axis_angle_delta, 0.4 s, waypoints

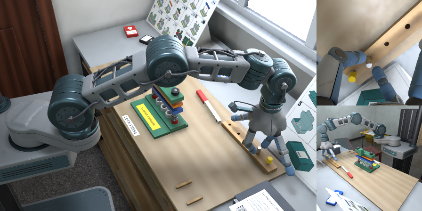R 697 -224 61, 0 0 -100, 98 20 0, 22, tips 0 -21 158, 124 0 138, 0 21 158, -124 0 138. Base. Camera 217 -793 826, 21 72 -66, 96 -29 -2

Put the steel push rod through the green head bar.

position: 0.0 0.0 -0.3; rotation: -0.15 -0.98 0.08 0.1; gripper: 1.9; thumb: 0.0 0.3 0.0; index: 0.0 0.0 0.0; middle: 0.0 -0.3 0.0; ring: 0.0 0.0 0.1
base: 0.0 0.0 0.0
